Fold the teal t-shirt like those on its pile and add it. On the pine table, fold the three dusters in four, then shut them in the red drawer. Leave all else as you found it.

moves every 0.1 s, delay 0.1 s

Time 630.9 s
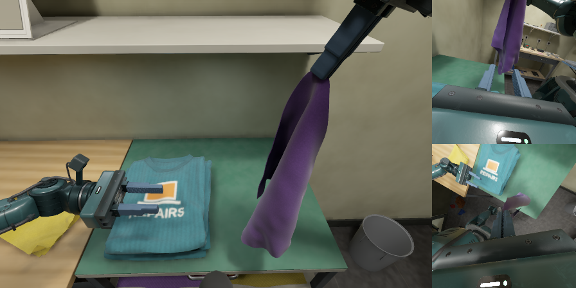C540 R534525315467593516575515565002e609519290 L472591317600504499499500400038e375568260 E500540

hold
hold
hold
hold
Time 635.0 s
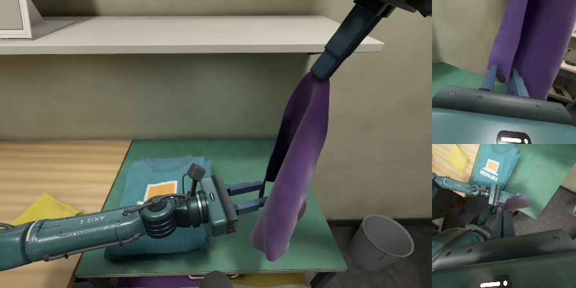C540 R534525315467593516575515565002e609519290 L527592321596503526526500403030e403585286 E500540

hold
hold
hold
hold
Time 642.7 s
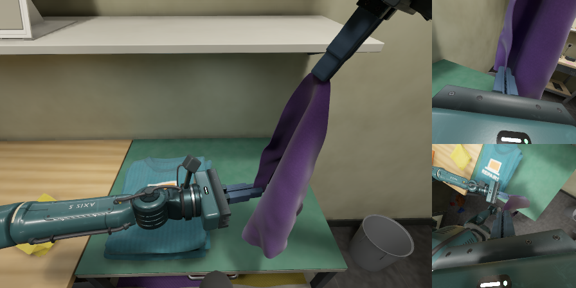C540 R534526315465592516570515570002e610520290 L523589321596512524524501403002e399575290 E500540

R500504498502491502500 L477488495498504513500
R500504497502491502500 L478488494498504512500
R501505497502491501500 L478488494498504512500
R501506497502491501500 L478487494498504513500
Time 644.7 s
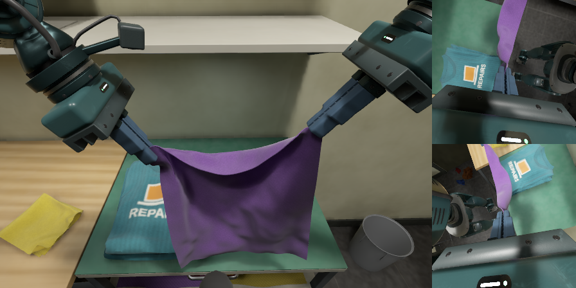C540 R534542309447585503511503599002e619537283 L476554310544590502502501400002e399482262 E500540

R500512498502493501500 L483480496499502514500e502497495
R500510498502495501500 L488485497499502510500e501498499
R500506499501497501500 L493491498500502506500e500500501
R501502500 L497496499500501503500
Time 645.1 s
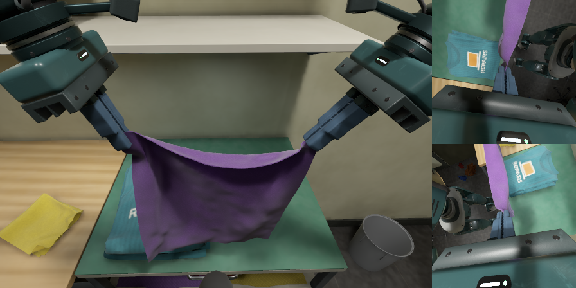C540 R534547308445584501502500600002e621541281 L469547308528596500500501400002e399481259 E500540

R501501500500499500500
R500500500 L500500500
hold
hold
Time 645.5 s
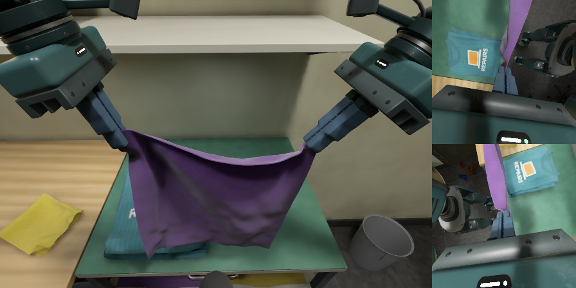C540 R534547308445584500501500600002e621541281 L469546308526597500499501400002e399481259 E500540

hold
hold
hold
hold
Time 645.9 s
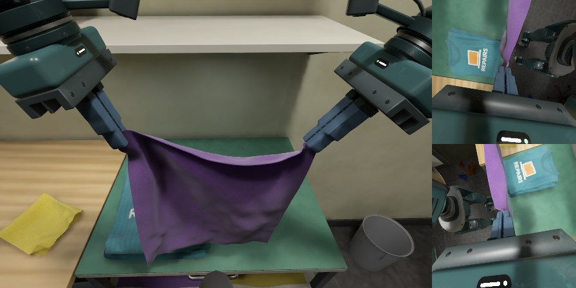C540 R534547308445584500501500600002e621541281 L469546308526597500499501400002e399481259 E500540

hold
hold
hold
hold
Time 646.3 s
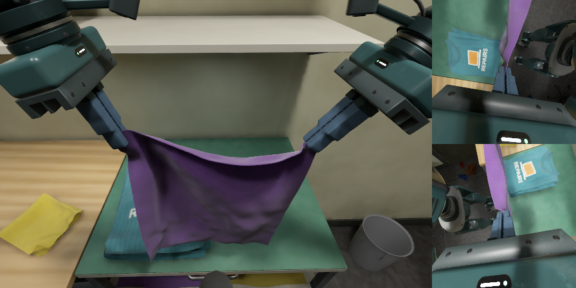C540 R534547308445584500501500600002e621541281 L469546308526597500499501400002e399481259 E500540

hold
hold
hold
hold
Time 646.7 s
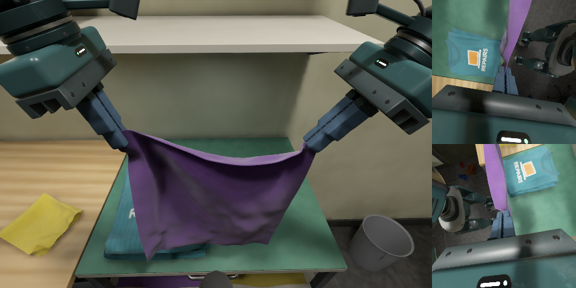C540 R534547308445584500501500600002e621541281 L469546308526597500499501400002e399481259 E500540

hold
hold
hold
hold
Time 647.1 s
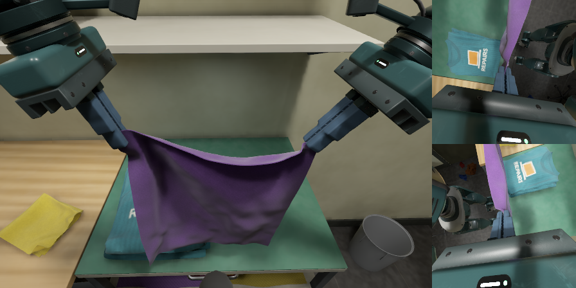C540 R534547308445584500501500600002e621541281 L469546308526597500499501400002e399481259 E500540

hold
hold
hold
hold
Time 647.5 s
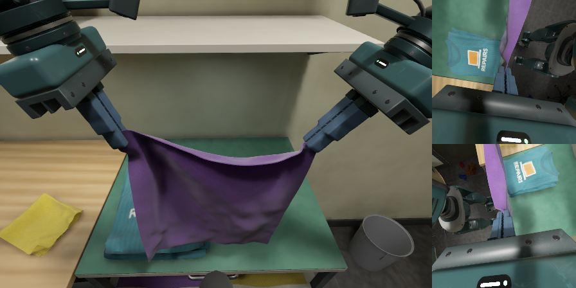C540 R534547308445584500501500600002e621541281 L469546308526597500499501400002e399481259 E500540

hold
hold
hold
hold
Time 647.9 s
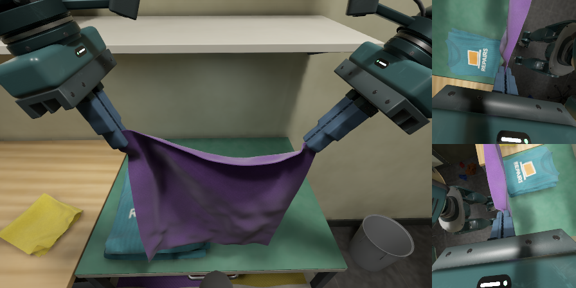C540 R534547308445584500501500600002e621541281 L469546308526597500499501400002e399481259 E500540

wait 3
B499501500
B497504500
B495509500
B492513500
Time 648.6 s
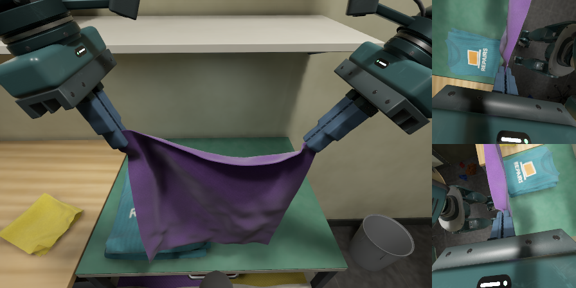C540 R534547308445584500501500600002e621541281 L469546308526597500499500400002e399481259 E500540

B489517500
B487521500
B485525500
B483528500
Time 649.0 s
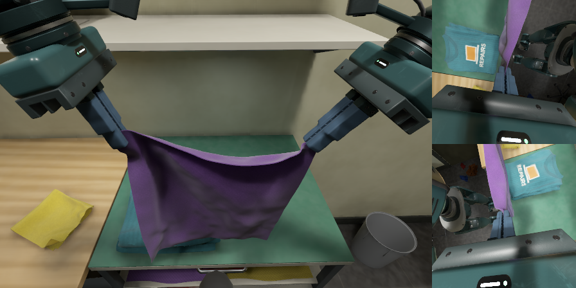C540 R534547308445584500501500600002e621541281 L469546308526597500499501400002e399481259 E500540

B481530500
B480533500
B479535500
B478536500
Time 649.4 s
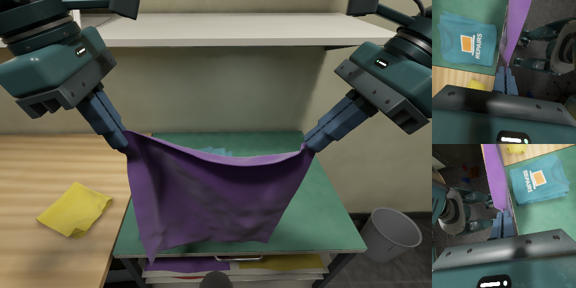C540 R534547308445584500501500600002e621541281 L469546308526597500499501400002e399481259 E500540

B477536500
B477536500
B477536500
B478535500
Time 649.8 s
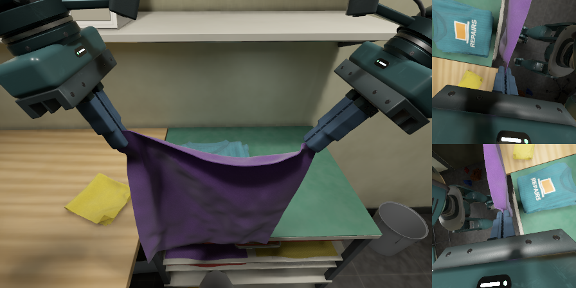C540 R534547308445584500501500600002e621541281 L469546308526597500499501400002e399481259 E500540

B479534500
B481532500
B482530500
B484527500
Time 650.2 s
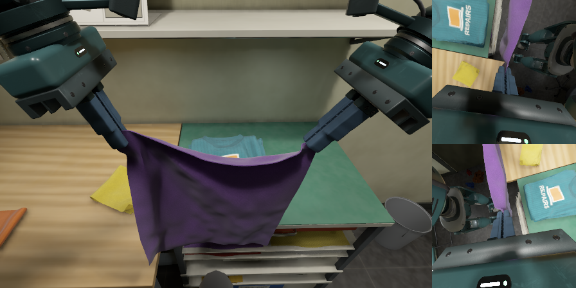C540 R534547308445584500501500600002e621541281 L469546308526597500499501400002e399481259 E500540

B485524500
B487520500
B490515500
B493511500
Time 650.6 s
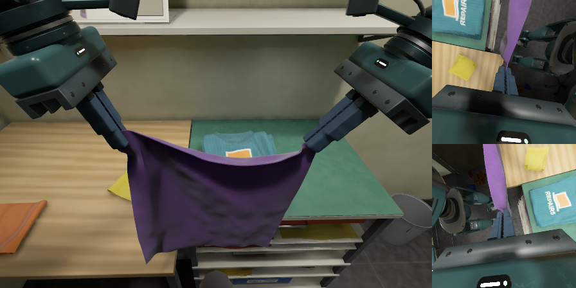C540 R534547308445584500501500600002e621541281 L469546308526597500499501400002e399481259 E500540

B496507500
B498504500
B500503500
B500506500
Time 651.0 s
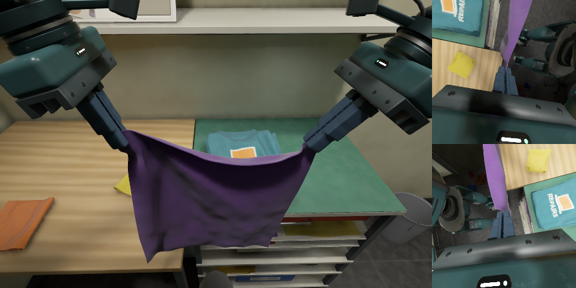C540 R534547308445584500501500600002e621541281 L469546308526597500499501400002e399481259 E500540

B500511500
B500517500
B499521500
B499525500
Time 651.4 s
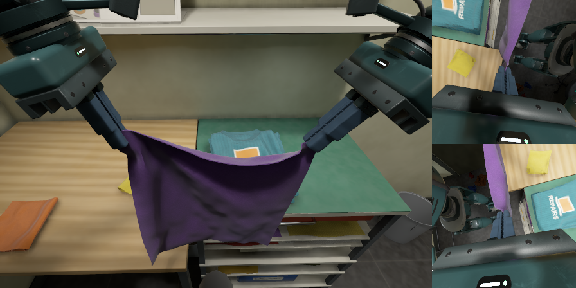C540 R534547308445584500501500600002e621541281 L469546308526597500499501400002e399481259 E500540

B500528500
B500531500
B499533500
B499535500
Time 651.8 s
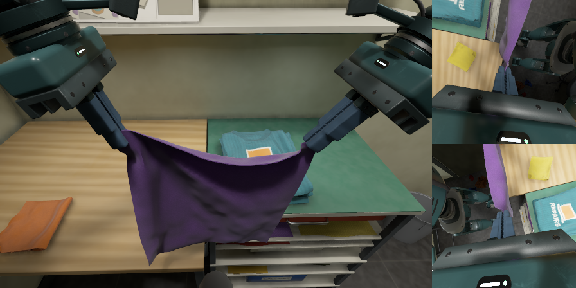C540 R534547308445584500501500600002e621541281 L469546308526597500499501400002e399481259 E500540

B500536500
B500536500
B499535500
B499534500
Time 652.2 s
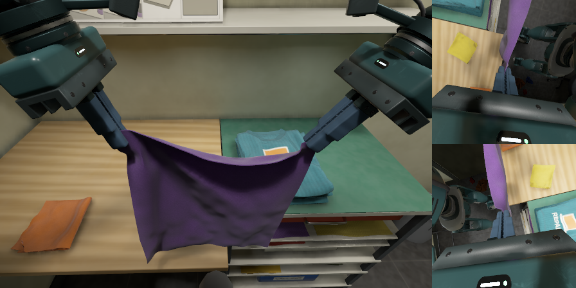C540 R534547308445584500501500600002e621541281 L469546308526597500499501400002e399481259 E500540

B500533500
B500530500
B500527500
B500524500
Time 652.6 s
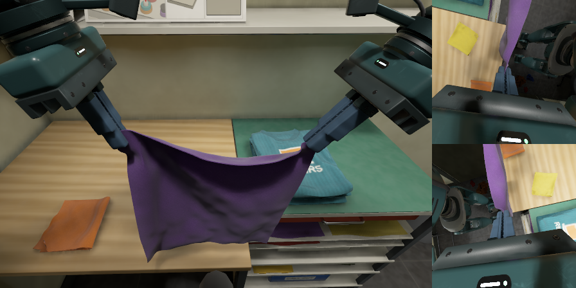C540 R534547308445584500501500600002e621541281 L469546308526597500499501400002e399481259 E500540

B499519500
B499514500
B500510500
B500506500
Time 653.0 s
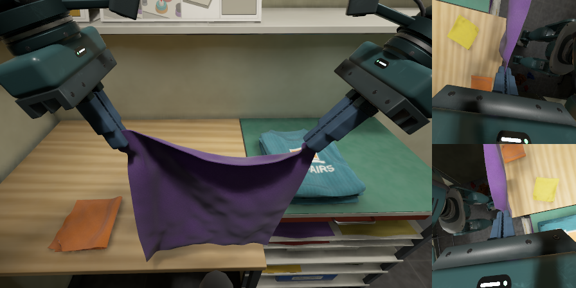C540 R535547308445584500501500600002e621541281 L469546308526597500499501400002e399481259 E500540

B500503500
B500506500
B499514500
B499521501
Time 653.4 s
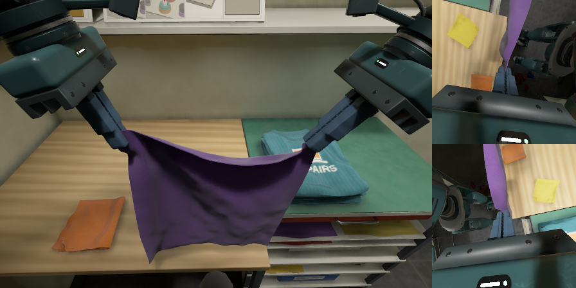C540 R534547308445584500501500600002e621541281 L469546308526597500499501400002e398481259 E500540

B499526501
B498530500
B498533500
B498532500
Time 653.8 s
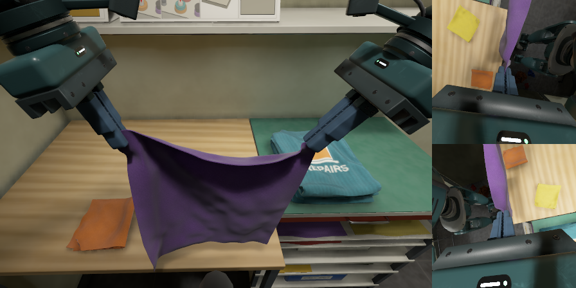C540 R534547308445584500501500600002e621541281 L469546308526597500499501400002e399481259 E500540

B498530500
B498527500
B499523501
B499517501
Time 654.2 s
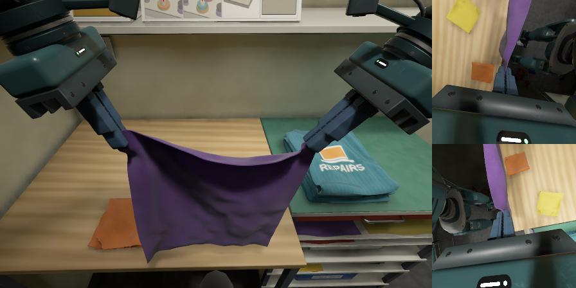C540 R534547308445584500501500600002e621541281 L469546308526597500499501400002e399481259 E500540

B500511500
hold
hold
hold
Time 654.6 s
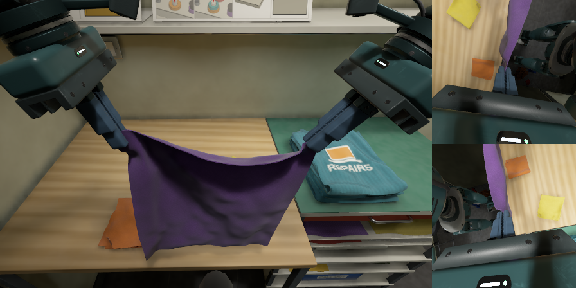C540 R535547308445584500501500600002e621541281 L469546308526597500499501400002e399481259 E500540

hold
hold
hold
hold
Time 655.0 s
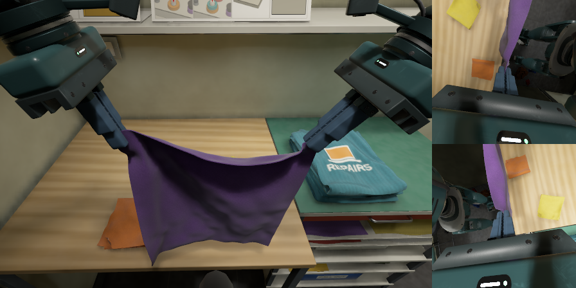C540 R534547308445584500501500600002e621541281 L469546308526597500499501400002e399481259 E500540

hold
hold
hold
hold
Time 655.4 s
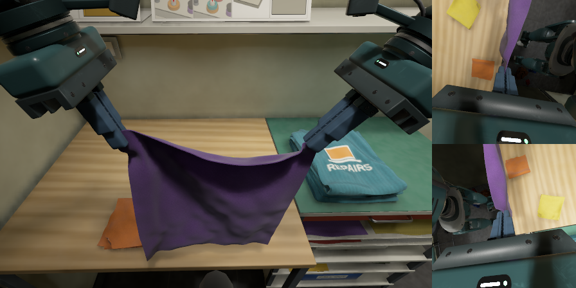C540 R534547308445584500501500600002e621541281 L469546308526597500499501400002e399481259 E500540

hold
hold
hold
hold
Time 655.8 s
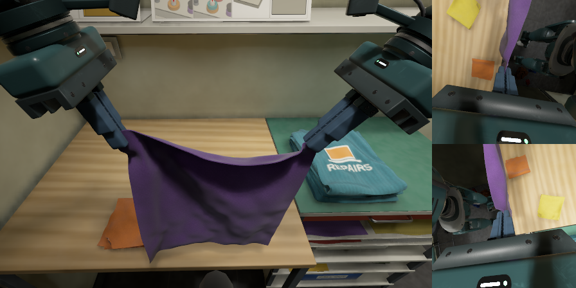C540 R534547308445584500501500600002e621541281 L469546308526597500499501400002e399481259 E500540

hold
hold
hold
R500501500 L500501500
R500505500e500505500 L500505500e500505500
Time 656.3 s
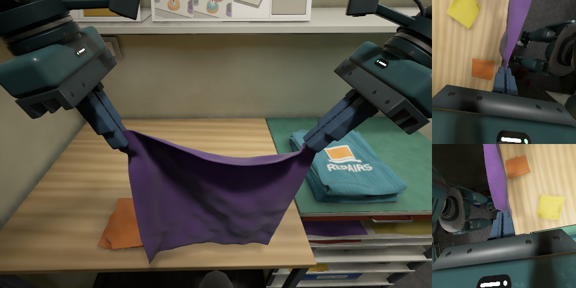C540 R534547308445584500501500600002e621541281 L469546308526597500499501400002e399481259 E500540

R500513500e500513500 L500513500e500513500
R500520500e500519500 L500520500e500519500
R500524500e501522499 L500525500e500521501
R500524500e501522499 L500524500e500521501
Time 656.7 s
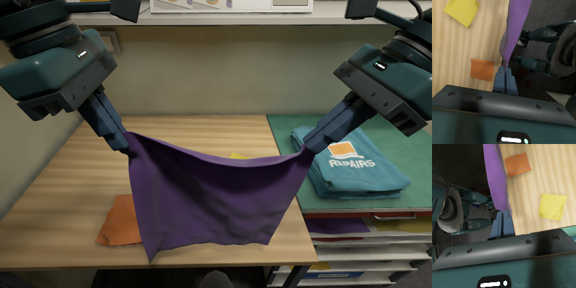C540 R534548308445584500501500600002e621540281 L469547308526597500499501400002e399480259 E500540

R500522500e500521500 L500521500e500521501
R500520500e500521500 L500520500e500521500
R500520500e500521500 L500521500e500521500
R500520500e500520500 L500520500e500521500
